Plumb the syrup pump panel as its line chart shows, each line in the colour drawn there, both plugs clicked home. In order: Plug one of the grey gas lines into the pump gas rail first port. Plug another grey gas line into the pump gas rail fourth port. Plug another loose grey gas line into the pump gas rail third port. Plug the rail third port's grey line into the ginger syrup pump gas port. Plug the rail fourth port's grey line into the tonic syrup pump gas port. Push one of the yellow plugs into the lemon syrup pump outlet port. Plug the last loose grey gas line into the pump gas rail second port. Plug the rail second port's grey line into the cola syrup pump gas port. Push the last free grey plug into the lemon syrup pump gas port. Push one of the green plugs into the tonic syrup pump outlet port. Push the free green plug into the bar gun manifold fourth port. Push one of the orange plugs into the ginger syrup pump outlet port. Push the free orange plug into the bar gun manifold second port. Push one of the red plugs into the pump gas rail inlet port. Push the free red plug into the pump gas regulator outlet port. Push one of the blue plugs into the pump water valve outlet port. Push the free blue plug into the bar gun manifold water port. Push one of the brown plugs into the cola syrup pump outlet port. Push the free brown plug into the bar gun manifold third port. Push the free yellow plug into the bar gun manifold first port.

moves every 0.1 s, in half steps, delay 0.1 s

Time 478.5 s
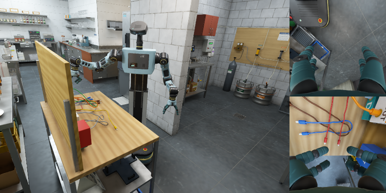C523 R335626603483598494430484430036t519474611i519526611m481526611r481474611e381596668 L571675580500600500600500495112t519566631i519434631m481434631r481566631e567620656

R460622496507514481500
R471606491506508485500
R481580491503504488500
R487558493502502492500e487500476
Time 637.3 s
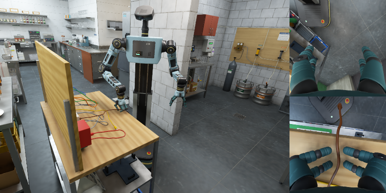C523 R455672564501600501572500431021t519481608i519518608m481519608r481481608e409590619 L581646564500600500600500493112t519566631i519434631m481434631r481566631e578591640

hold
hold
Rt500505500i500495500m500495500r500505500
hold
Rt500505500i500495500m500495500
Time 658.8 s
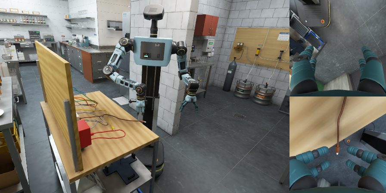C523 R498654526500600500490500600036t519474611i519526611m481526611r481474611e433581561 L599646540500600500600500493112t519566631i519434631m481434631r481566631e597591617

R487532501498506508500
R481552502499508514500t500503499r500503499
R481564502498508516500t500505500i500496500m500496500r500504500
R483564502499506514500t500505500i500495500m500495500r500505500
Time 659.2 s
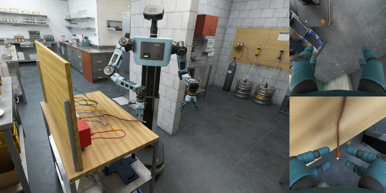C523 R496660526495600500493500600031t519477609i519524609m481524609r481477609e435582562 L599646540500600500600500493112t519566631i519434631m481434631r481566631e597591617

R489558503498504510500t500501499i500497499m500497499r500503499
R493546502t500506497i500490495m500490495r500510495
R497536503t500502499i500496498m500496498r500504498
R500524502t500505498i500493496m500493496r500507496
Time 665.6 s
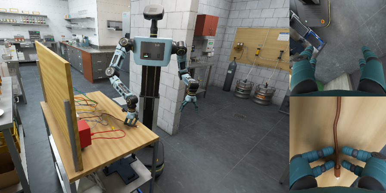C523 R483673512498600501549500587015t519484609i519516609m481516609r481485609e438584563 L599646540500600500600500493112t519566631i519434631m481434631r481566631e597591617

R500500502t500505500i500495500m500495500r500505500
hold
Rt500505500i500495500m500495500r500505500
Rt500505500i500495500m500495500r500505500
Rt500505500i500495500m500495500r500505500
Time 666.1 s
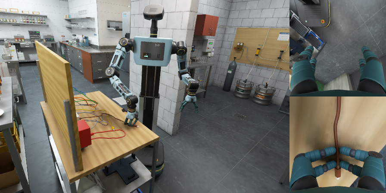C523 R483673512499600501549500587005t519489609i519511609m481511609r481489609e438584563 L599646540500600500600500493112t519566631i519434631m481434631r481566631e597591617

Rt500505500i500495500m500501500r500499500
Rt500505499i500494499m500501499r500499499
Rt500504497i500494495m500494496r500506496
Rt500509491i500485487m500484488r500516488
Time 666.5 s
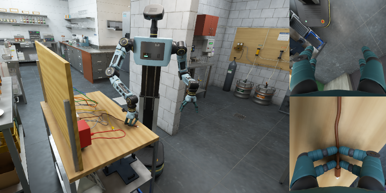C523 R483673512499600501549500587001t519492611i519509611m481511609r481489609e438584563 L599646540500600500600500493112t519566631i519434631m481434631r481566631e597591617

Rt500514486i500479478m500478481r500521481
Rt500515485i500478476m500478478r500522478
Rt500514486i500479477
Rt500512490i500482483m500481483r500519483
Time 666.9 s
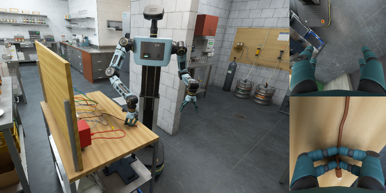C523 R483673512498600501549500587000t519493608i519507608m481509609r481492608e438584563 L599646540500600500600500493112t519566631i519434631m481434631r481566631e597591617

Rt500509493i500485488m500485488r500515488
Rt500507495i500489492m500488492r500511492
hold
Rm500488491
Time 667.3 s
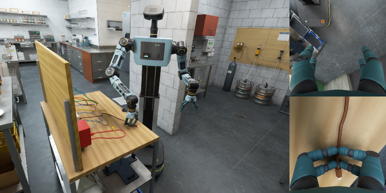C523 R483673512499600501549500587000t519493609i519508609m481509609r481491609e438584563 L599646540500600500600500493112t519566631i519434631m481434631r481566631e597591617

hold
hold
Re506508508
Re515520522
R501500502e523528534
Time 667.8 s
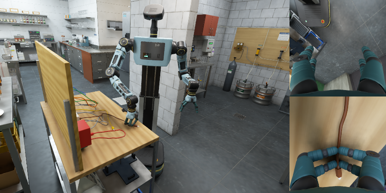C523 R483673512499600501549500587000t519493609i519508609m481509609r481491609e438584563 L599646540500600500600500493112t519566631i519434631m481434631r481566631e597591617

Ri500488490m500487490r500513490e529532540
Rt500509493i500486488m500485488r500515488e535532541
R498500501t500511490i500483484m500482484r500518484e531526534
Rt500512489i500481482m500480482r500519482
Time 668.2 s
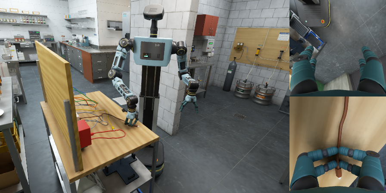C523 R483673512499600501549500587000t519493609i519508609m481509609r481491609e442589569 L599646540500600500600500494112t519566631i519434631m481434631r481566631e597591617

Rt500513487i500480479m500479479r500521479
Rt500512490i500482483m500481483r500519483
Rt500509492i500486487m500485487r500515487
Rt500507495i500489492m500489491r500511491
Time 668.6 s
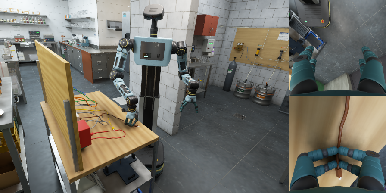C523 R483673512499600501549500587000t519493608i519507609m481509609r481492609e445591572 L599646540500600500600500493112t519566631i519434631m481434631r481566631e597591617

R499500504
R497492503m500488491r500512491
R493474504i500489491
R484444506499502498500
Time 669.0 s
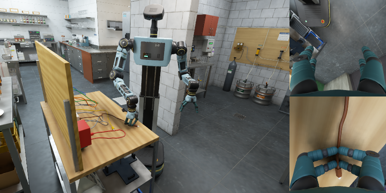C523 R483672512498600501549500587000t519493609i519507609m481509609r481491609e445591572 L599646540500600500600500493112t519566631i519434631m481434631r481566631e597591617

R467406509499508498500i500488490m500487490r500513490
R447380516499520498500t500509493i500486488m500485488r500515488
R420376524500536498500t500511491i500484485m500483485r500517485
R402382532500552498500t500512490i500482483m500481483r500519483
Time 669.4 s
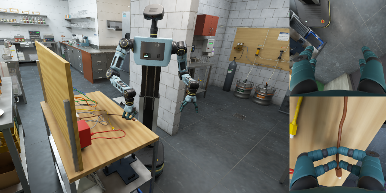C523 R477657513500600499555501584000t519493609i519507609m481509609r481491609e436590575 L599646540500600500600500493112t519566631i519434631m481434631r481566631e597591617

R386390538502564500500t500513488i500481480m500480480r500520480e424478560
R381394539502568500500t500514487i500479478m500478478r500521478
R379396541502570500500
R377398540502572500500
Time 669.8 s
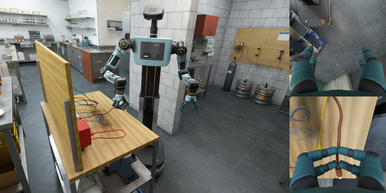C523 R459639519501600499580500560000t519493609i519507609m481509609r481492609e423586585 L599646540500600500600500493112t519566631i519434631m481434631r481566631e597591617

R377398540502572500500
R375404542502574500500t500514487e435446554
R370416545502576500500e426426558
R361434547504582501500e431422564
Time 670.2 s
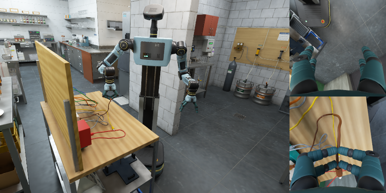C523 R438623525501600499598500522000t519493608i519507609m481509609r481492609e411579595 L599646540500600500600500493112t519566631i519434631m481434631r481566631e597591617

R355458547502586500500e454438571
R351476548502590500500e481466571
R346488551501592502500m500479478e502488566
R344494551501592502500
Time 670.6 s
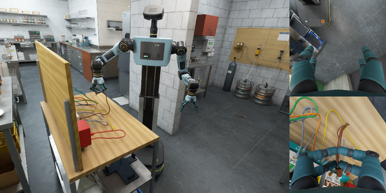C523 R414616533501600499597499474000t519493608i519507609m481508609r481492609e403569607 L599645540500600500600500493112t519566631i519434631m481434631r481566631e597591617

R344498551501590502500
R350502540501582502500
R368508520501564502500
R392514497501544502500
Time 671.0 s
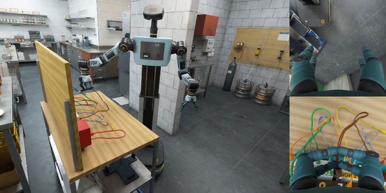C523 R392615539501600499576499435000t519493608i519507609m481508609r481492609e405569614 L599645540500600500600500494112t519566631i519434631m481434631r481566631e597590617

R419518478
R443516474
R464512477
R479506485500502502500
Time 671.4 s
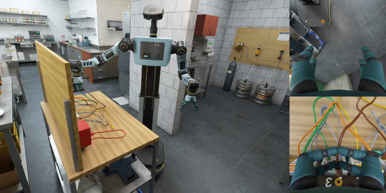C523 R375619537501600500563500422000t519493608i519507609m481508609r481492609e402568609 L599645540500600500600500493112t519566631i519434631m481434631r481566631e597590617

hold
Ri500480480m500480480r500521479
Rt500511490i500483484m500483484r500518483
Rt500509493i500487488m500486488r500514488
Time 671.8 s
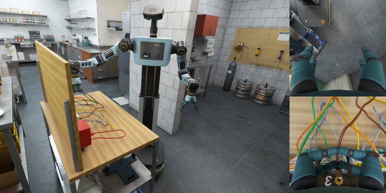C523 R373619535500600500562500421000t519493608i519507609m481508609r481492609e402567606 L599645540500600500600500493112t519566631i519434631m481434631r481566631e597590617

Rt500507495i500489491m500489491r500512491
hold
hold
R503498503
